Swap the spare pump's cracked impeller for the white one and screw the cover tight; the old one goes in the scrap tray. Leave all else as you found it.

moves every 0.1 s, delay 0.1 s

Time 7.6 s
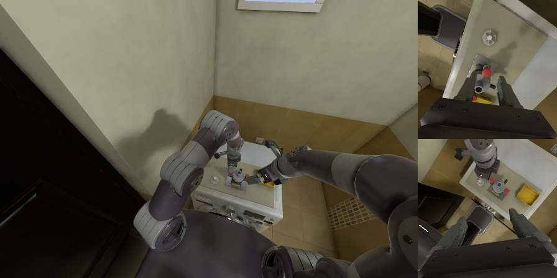C548 R555639315478593529587505549094e560541251 L537693357500600501511499599046e511579328

L504504502499506499500
hold
hold
L500510502500499500496
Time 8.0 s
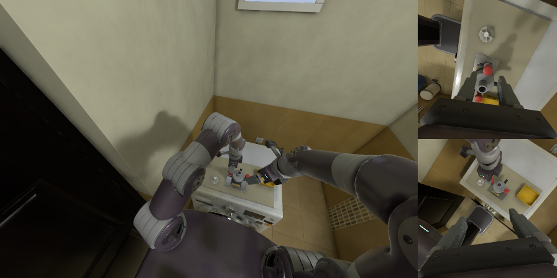C548 R555639315478593529587505549094e560541251 L539694357500600500521500598046e513582328

L500519503500499501492
L501525503
L501527503
L501525502
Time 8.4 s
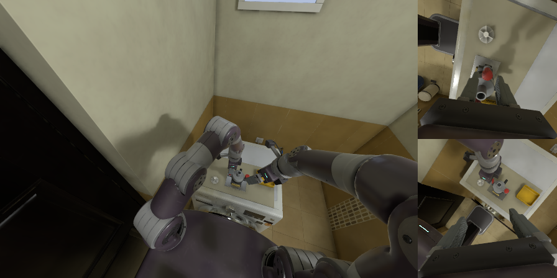C548 R555639315478593529587505549094e560541251 L538702358499600499520501598038e515587330

L500520501
L501512502
L501505502500500500497
L500502502500500500497
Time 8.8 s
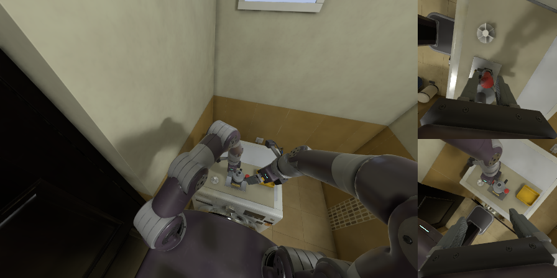C548 R555639315478593529587505549094e560541251 L538708358499600500520501598038e516593332

L500501502500500500465
hold
hold
hold
L501501502500497500500
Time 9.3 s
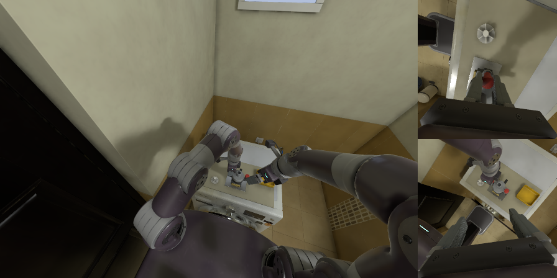C548 R555639316478593529587505549094e560541251 L538708358499600500520500598025e516593332

L501501502500478500500
L501501502500457500500
L501501502500447500500
L501501502500446500500
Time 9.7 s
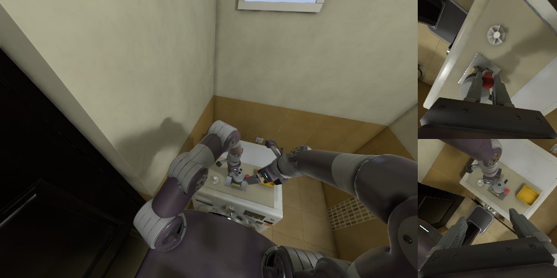C548 R555639315478593529587505549094e560541251 L538708357499600500479500598025e516593332

L501501502500446500500
L501501502500446500500
L501501503500446499500
L501501503500446499500
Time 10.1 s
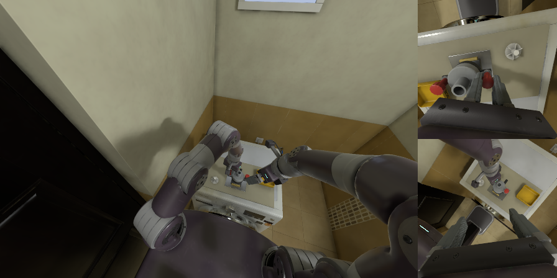C548 R555639315478593529587505549094e560541251 L538708357499600499416499553025e516593332

L501501503500445500500
L501501503500445499500
L501501503501446499500
L501502503501446500500
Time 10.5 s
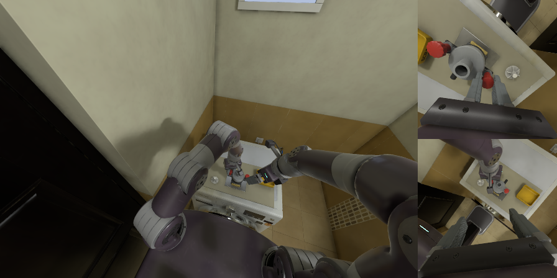C548 R555639316478593529587505549094e560541251 L538708357499600499403499476025e516593332

L501502503501446500500
L501502503501446499500
L501502503501446500500
L501502503501446500500
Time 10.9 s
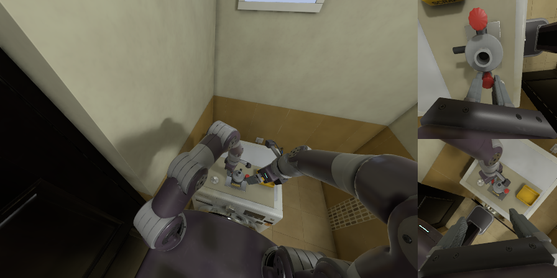C548 R555639316478593529587505549094e560541251 L538708358499600499449499414025e516593332

L501502502501445500500
L501502502501445500500
Re497500483 L501502502501446500500e501488497
L501502502501450500510
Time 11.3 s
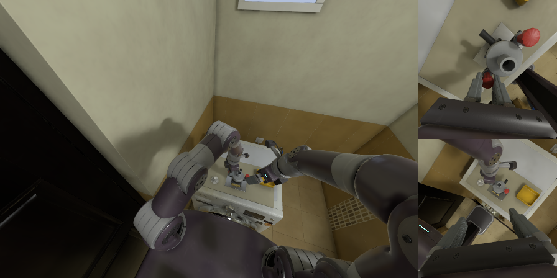C548 R555639315478593529587505549094e560541251 L538708357499600499527499404025e516593332

L501502502501468500500
L500502502
L500502502500498500500
L500502502500504500500
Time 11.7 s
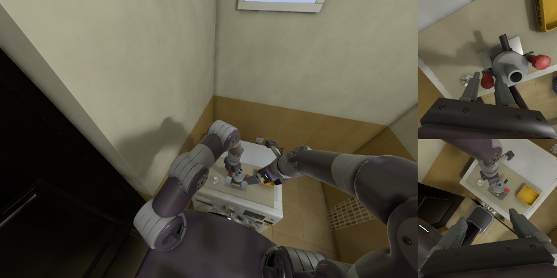C548 R555639315478593529587505549094e560541251 L538708358499600500561500421035e516593332

L501502502500523500500
L501502502500544500500
L501501502500555500500
L501501502500557500500
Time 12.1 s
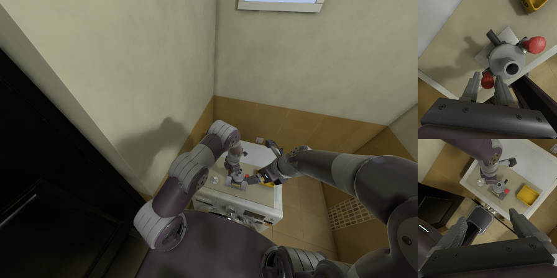C548 R555639315478593529587505549094e560541251 L538708358499600500523500403035e516593332

L501502502500556500500
L501502502500556500500
L501501502500557500500
L501501502499557500500
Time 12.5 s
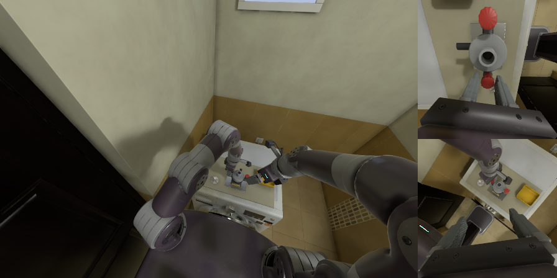C548 R555639315478593529587505549094e560541251 L538708358499600500443500418035e516593332

L501502502499556500500
L500502502500556500500
L500502501500557500500
L501502501500556500500
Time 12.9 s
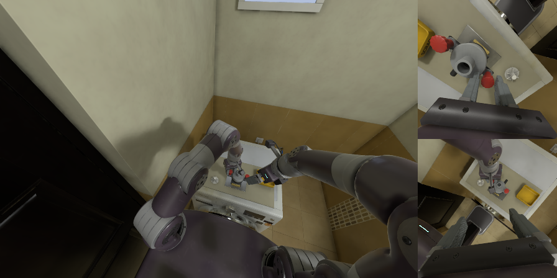C548 R555639315478593529587505549094e560541251 L538708358500600500401500488035e516593332

L501502502500556500500
L501502502500557500500
L500502502500557501500
L500501502500556501500
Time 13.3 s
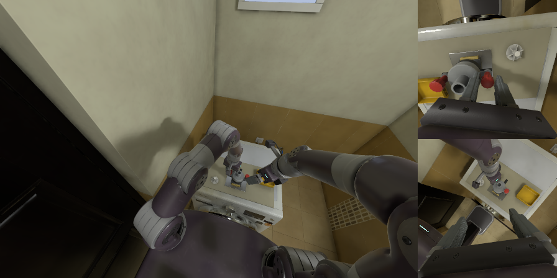C548 R555639315478593529587505549094e560541251 L538708358500600500424500565035e516593332

L501501502500556500500
L501502502500556500500
L501502502500557500500
L501501502500557500500
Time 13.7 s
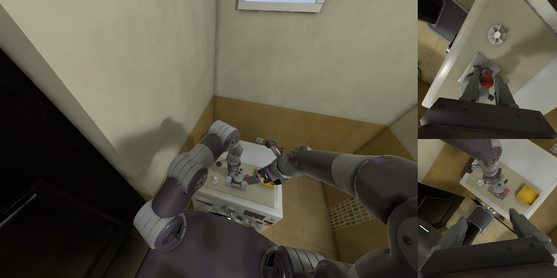C548 R555639315478593529587505549094e560541251 L538708358500600500497500600035e516593332

L501501502500556500500
L500502502500556500500
L500502502500557500500
L501502502500557500500
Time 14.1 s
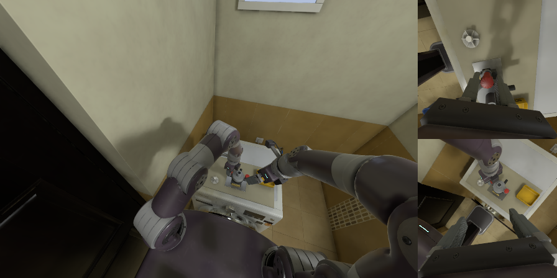C548 R555639315478593529587505549094e560541251 L538708358500600500572500569035e516593332

L501501502500556500500
L501501501500552500500
L501502502500533500500
L501502502500513500500
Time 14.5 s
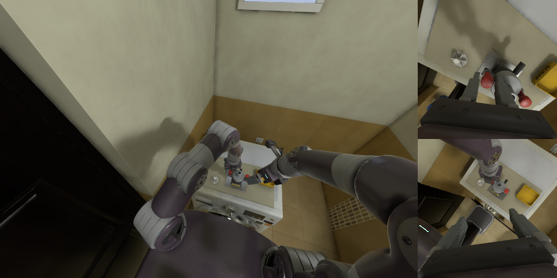C548 R555639315478593529587505549094e560541251 L538708357500600500600500499035e516593332

hold
hold
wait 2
L501503503
hold
